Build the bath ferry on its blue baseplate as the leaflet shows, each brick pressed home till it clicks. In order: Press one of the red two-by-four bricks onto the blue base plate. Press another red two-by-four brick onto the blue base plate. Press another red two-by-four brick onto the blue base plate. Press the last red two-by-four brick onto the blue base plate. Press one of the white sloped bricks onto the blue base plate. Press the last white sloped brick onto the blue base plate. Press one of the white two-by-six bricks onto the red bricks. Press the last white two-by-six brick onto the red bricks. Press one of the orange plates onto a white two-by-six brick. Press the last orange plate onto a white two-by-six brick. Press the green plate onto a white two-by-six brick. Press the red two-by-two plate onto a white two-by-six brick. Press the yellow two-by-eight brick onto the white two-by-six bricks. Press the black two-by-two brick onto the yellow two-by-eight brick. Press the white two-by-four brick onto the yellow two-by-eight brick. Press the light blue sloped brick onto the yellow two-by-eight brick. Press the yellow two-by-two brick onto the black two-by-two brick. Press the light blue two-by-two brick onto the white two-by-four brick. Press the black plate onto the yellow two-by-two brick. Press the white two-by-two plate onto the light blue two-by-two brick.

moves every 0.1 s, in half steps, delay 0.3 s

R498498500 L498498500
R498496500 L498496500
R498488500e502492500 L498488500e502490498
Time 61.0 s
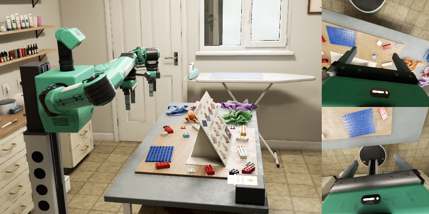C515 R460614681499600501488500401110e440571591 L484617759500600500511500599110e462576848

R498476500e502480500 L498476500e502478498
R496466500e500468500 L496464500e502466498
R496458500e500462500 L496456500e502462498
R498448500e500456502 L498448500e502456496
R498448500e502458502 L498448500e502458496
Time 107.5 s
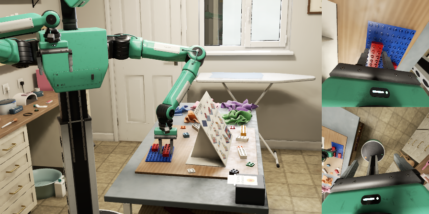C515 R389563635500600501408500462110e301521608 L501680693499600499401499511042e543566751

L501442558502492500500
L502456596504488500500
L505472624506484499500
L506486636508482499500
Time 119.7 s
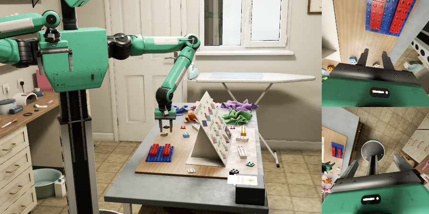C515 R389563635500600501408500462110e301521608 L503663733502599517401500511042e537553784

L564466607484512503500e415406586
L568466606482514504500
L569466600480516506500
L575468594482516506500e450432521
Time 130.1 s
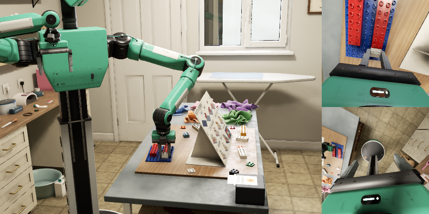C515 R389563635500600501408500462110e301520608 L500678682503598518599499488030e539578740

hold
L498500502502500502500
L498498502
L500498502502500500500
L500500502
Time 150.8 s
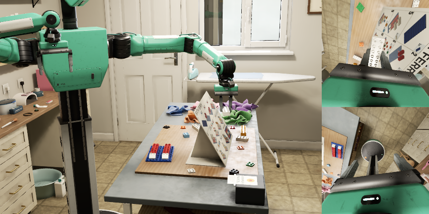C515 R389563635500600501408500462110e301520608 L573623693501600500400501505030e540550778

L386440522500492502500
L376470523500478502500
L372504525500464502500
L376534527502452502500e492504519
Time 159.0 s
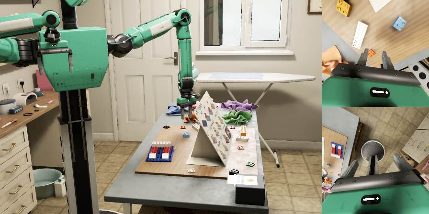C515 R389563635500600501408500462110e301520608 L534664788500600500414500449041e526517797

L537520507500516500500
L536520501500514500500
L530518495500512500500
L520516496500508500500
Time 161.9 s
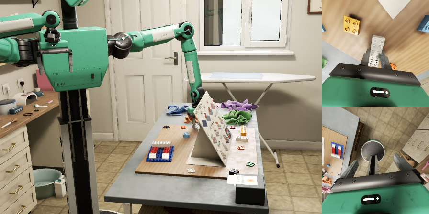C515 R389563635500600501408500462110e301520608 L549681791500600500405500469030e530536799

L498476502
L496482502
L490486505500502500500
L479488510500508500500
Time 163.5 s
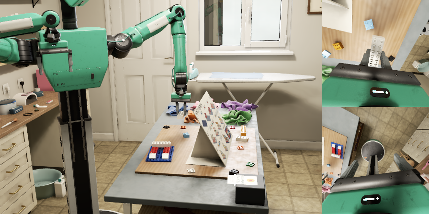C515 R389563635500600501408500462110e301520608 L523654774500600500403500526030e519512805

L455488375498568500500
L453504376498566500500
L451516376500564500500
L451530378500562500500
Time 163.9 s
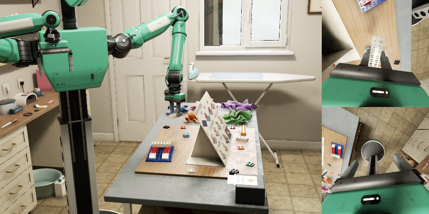C515 R389563635500600501408500462110e301520608 L514648748500600500427500569030e523515801

L451538382498560500500
L452548386498558500500
L452554390498554498500
L457554403498544498500
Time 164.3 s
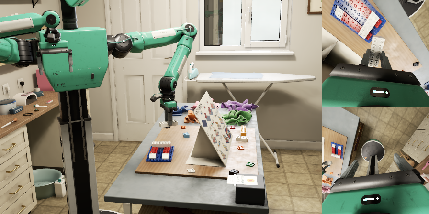C515 R389563635500600501408500462110e301520608 L504652721500600501467499594030e534539791

L463550421498534498500
L474544452500522500500e495564444
L486538477500510500500
L495524492
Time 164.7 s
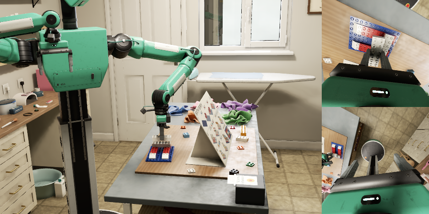C515 R389563635500600501408500462110e301520608 L495664699500600500503500600030e539569774

L498512500
L498502502
L498500502500502500500
L498498502
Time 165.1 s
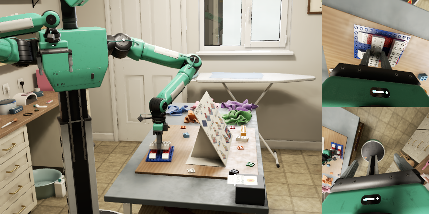C515 R389563635500600501408500462110e301520608 L493671694500600500510500599030e538579766

hold
hold
L500504502500500498500
L502510500500502496500
L502512500
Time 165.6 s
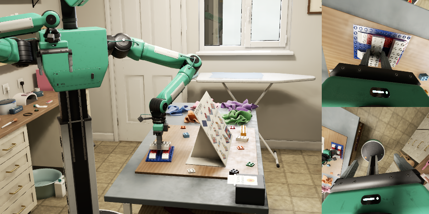C515 R389563635500600501408500462110e301520608 L493672694500600500511500599030e538579766

L500508500
L498504502
hold
hold
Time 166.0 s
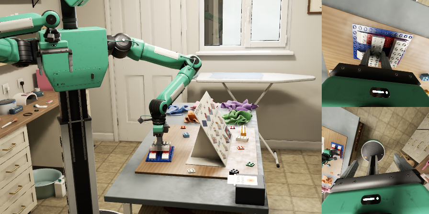C515 R389563635500600501408500462110e301520608 L494674694502600500512500599030e537581765

hold
L498502500500502500500
hold
hold
L498498500
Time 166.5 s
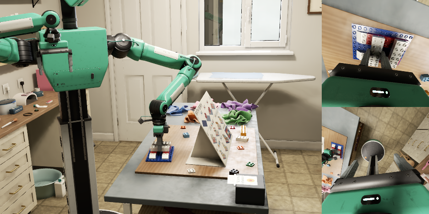C515 R389563635500600501408500462110e301520608 L494674694501600500511499599030e537581765

L498496500500500498500
L500498502
hold
L500500502
L500504502
L500514502
L500524502
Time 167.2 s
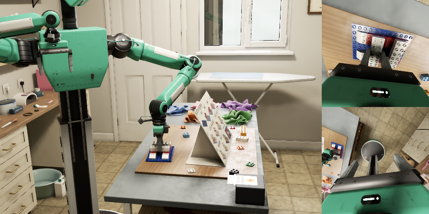C515 R389563635500600501408500462110e301520608 L494674694502600500511499599030e537581765

L498526502
L498522502
L498510502502500502500
L498496502
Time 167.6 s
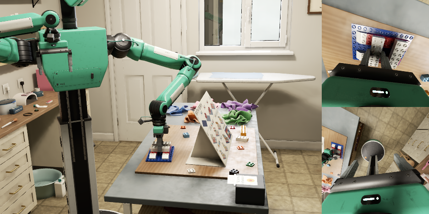C515 R389563635500600501408500462110e301520608 L494675694502600500511500599031e537581765

L498492502
hold
hold
hold
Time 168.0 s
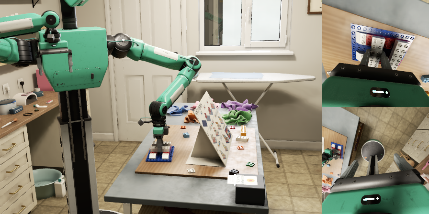C515 R389563635500600501408500462110e301520608 L494676694502600501511499599031e537582765

hold
L498498500500500500511
hold
hold
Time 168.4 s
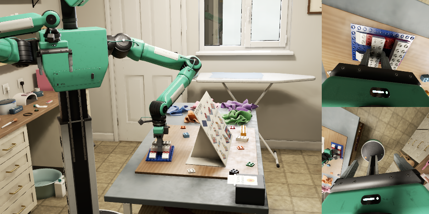C515 R389563635500600501408500462110e301520608 L494675694502600501511499599031e537581765

hold
L498496502
L498484502
L500470502498502500500
L503454514
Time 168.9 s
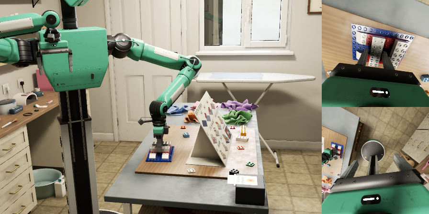C515 R389563635500600501408500462110e301520608 L494675694501600501511499599042e537581765

L507446532
L518452567
L529466596
L534482615
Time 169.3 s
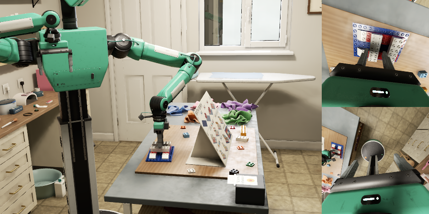C515 R389563635500600501408500462110e301520608 L495668696501600500512500599042e538578767

L535492621
L535498623
L537500623
L537502623500498502500
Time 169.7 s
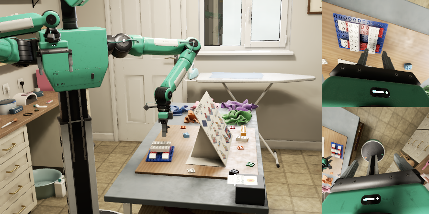C515 R389563635500600501408500462110e301520608 L501662716502600500512500599042e538558781

L537500623e472416529
L537500623
L537500623
L537502625
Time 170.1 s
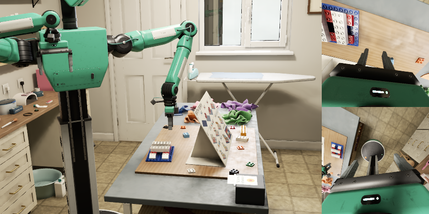C515 R389563635500600501408500462110e301520608 L509662742501600500512500599042e534535791

L537502621
L535504623
L535508621e480488526
L532520612e485508529
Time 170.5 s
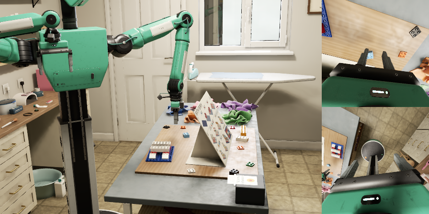C515 R389563635500600501408500462110e301520608 L518663768500600500512500599042e528521795

L529530596e496526520
L518538563e503538516
L509540531e505542514
L503528510e505532508
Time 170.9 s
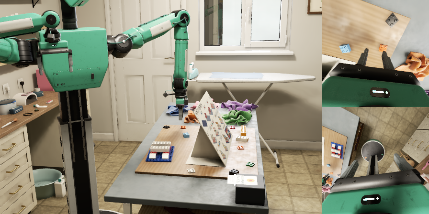C515 R389563635500600501408500462110e301520608 L525666793500600499511500599042e524518800

L498512504e502514502
Le502504498
L496498500500500500500
hold
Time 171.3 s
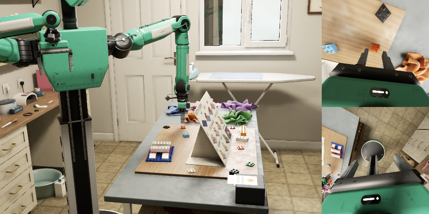C515 R389563635500600501408500462110e301520608 L528673799500600500511500599042e525525803

hold
hold
L500508498
L502518498
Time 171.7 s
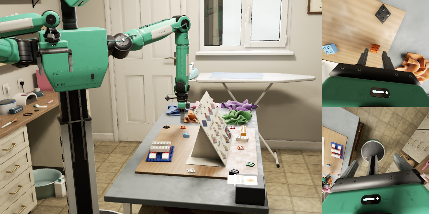C515 R389563635500600501408500462110e301520608 L527673799500600500511500599042e525526803

L502530498
L500536498
L500532498
L498522498
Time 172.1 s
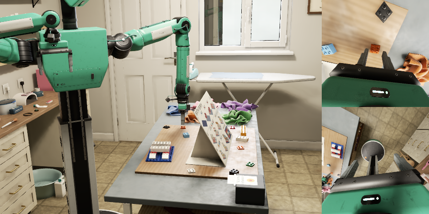C515 R389563635500600501408500462110e301520608 L528676799500600500511500599042e526528802

L498510502
hold
hold
hold
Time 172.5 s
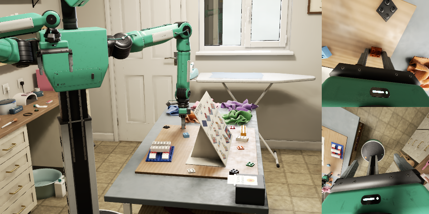C515 R389563635500600501408500462110e301520608 L528682799500600500511500599042e527535803

L498498500500500500479
hold
hold
hold
L496496500
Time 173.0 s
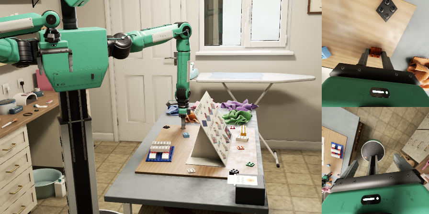C515 R389563635500600501408500462110e301520608 L528682799500600500511500599031e527535803

L496484500
L496468500
L493448495
L490434481
L481436445
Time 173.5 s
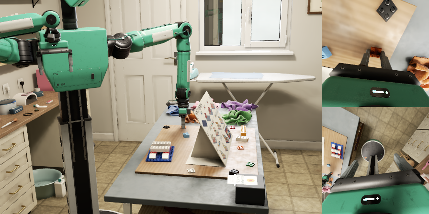C515 R389563635500600501408500462110e301520608 L528681799500600500511500599031e527534803

L472448412e498460482
L466464389e501482488
L465476379
L463482377
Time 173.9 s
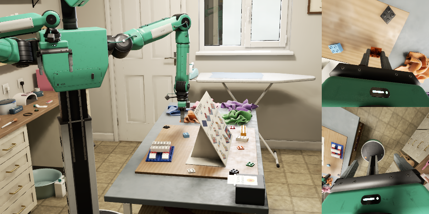C515 R389563635500600501408500462110e301520608 L527669793500600500511500599031e526522800

L463484377
L463484375
L463484375
L463482375
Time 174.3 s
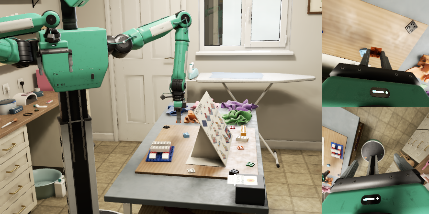C515 R389563635500600501408500462110e301520608 L520663768500600500511500599031e527521798

L463484375
L463488375
L463494379
L469510396
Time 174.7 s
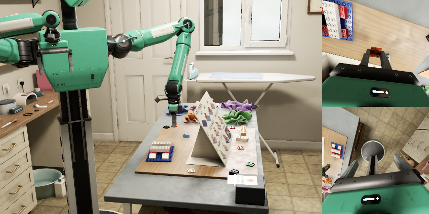C515 R389563635500600501408500462110e301520608 L512660741500600500511500599031e532532794

L475526418
L484538451
L490542481
L496530498
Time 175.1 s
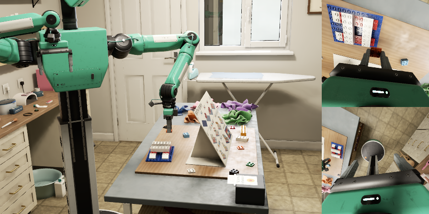C515 R389563635500600501408500462110e301520608 L505660716500600500511500599031e537552784

L498512502
L498502502
hold
hold
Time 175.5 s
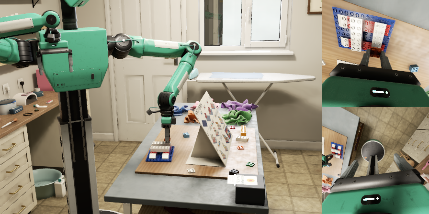C515 R389563635500600501408500462110e301520608 L503668709500600500511500599031e539563778

hold
L498502500
L496508500500500498500
L496510500
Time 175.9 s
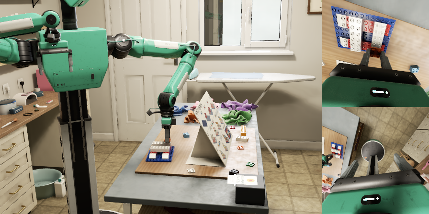C515 R389563635500600501408500462110e301520608 L504668709500600500511500599031e539563778

L498508500
L500504500
hold
hold
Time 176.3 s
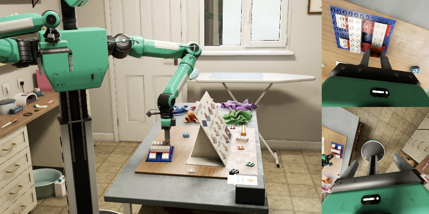C515 R389563635500600501408500462110e301520608 L503670709501600500511500599031e539564777

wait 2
L500500502
L500498502
L502498502
L502500502
hold
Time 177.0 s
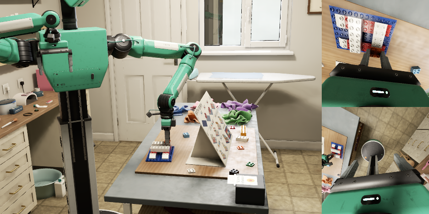C515 R389563635500600501408500462110e301520608 L503670709501600500511500599031e539565777

L500502502
L500510502
L498520502
L498522502
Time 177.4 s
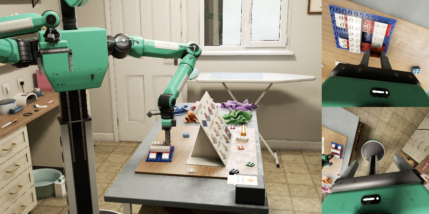C515 R389563635500600501408500462110e301520608 L504671709501600500511500599031e539564777

L498518502
L498510502
L498498502
L498496502
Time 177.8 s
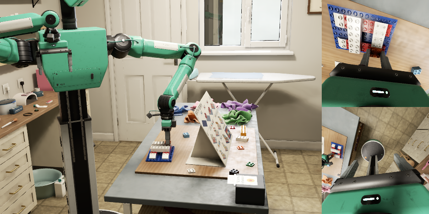C515 R389563635500600501408501462110e301520608 L504672709501600500511500599031e538565777

hold
hold
hold
hold
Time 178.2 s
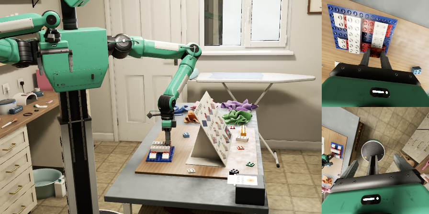C515 R389563635500600501408500462110e301520608 L504672709501600500511500599031e539565777

hold
L498498500498500500511
hold
hold
hold
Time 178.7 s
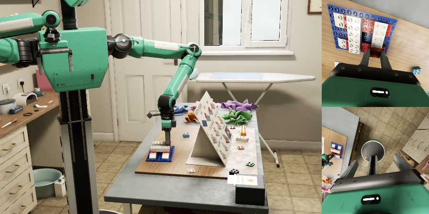C515 R389563635500600501408500462110e301520608 L504672709501600500511500599031e538565777

L496490502
L498476500
L506452499
L518426498
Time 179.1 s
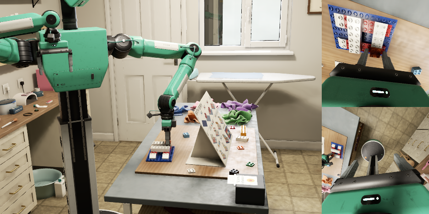C515 R389563635500600501408500462110e301520608 L504672709501600499511501599042e538565777

L528402500
L536386499
L544380498
L548380498
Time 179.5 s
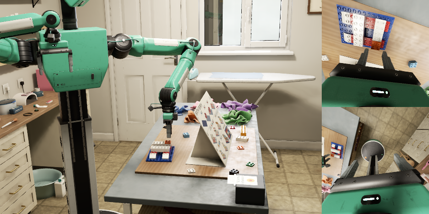C515 R389563635500600501408500462110e301520608 L507660709501600499511501599042e538558780

L550380500e476450546
L554382501
L562386503502498500500
L571390504502494500500
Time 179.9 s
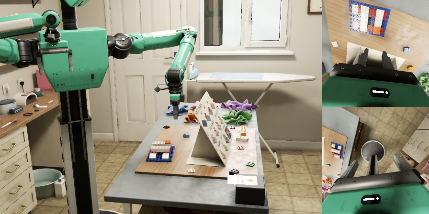C515 R389563635500600501408500462110e301520608 L516635708501600499511501599042e535543790

L581402507500482500500
L593418510500466500500
L608444515500454500500
L618478516500448500500
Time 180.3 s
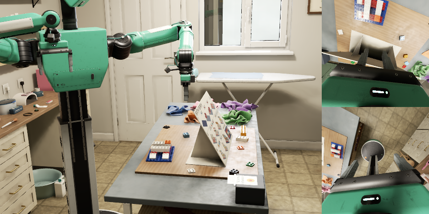C515 R389563635500600501408500462110e301520608 L530611709501600500508500600042e530535798

L620514518500444500500
L614542516502440500500
L606564513502436498500
L597580509500434498500
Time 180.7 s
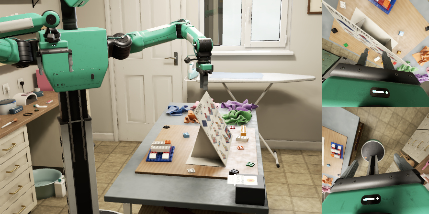C515 R389563635500600501408500462110e301520608 L554602712500600500474500597042e528533801

L591590504500434498500
L584596497500434498500
L574604492502434498500
L563612488502436498500
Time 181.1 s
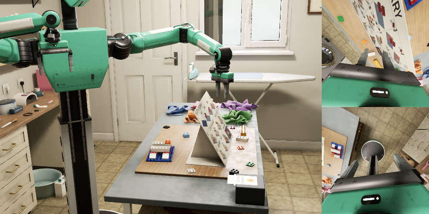C515 R389563635500600501408500462110e301520608 L576616714499600500433500574042e532538794

L551618487500438498500
L539622489500440498500e515570438
L525622490500446498500e512568435
L515618491500454498500
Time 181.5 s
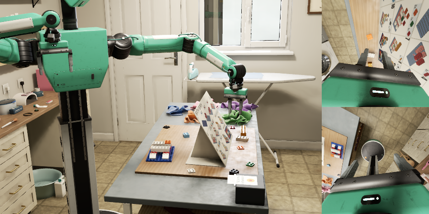C515 R389563635500600501408500462110e300520608 L591635713499600500409499540042e538551783

L506602497502464498500
L500580498502476498500
L498550500500486498500
L496524500
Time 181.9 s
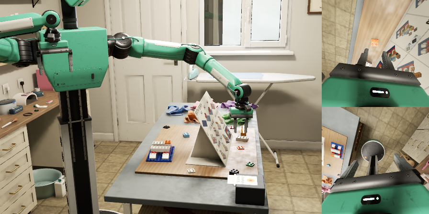C515 R389563635500600501408500462110e300520608 L598663710499600500400499498042e540565771

hold
hold
L496498500
hold
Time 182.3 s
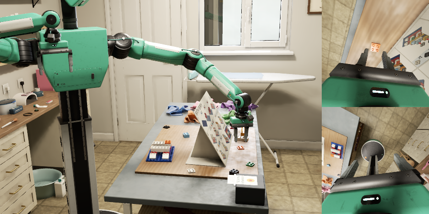C515 R389563635500600501408500462110e300520608 L599673710500600500401500489042e540572766

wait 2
L498506502
L498516502
L498530500
L498536502
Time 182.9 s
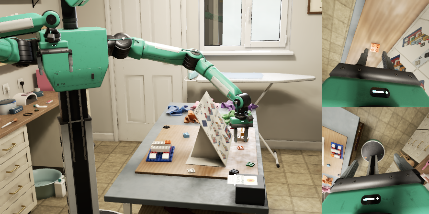C515 R389563635500600501408500462110e300520608 L599673710500600500401500489042e540572766

L498532502
L498522502
L498510500
hold
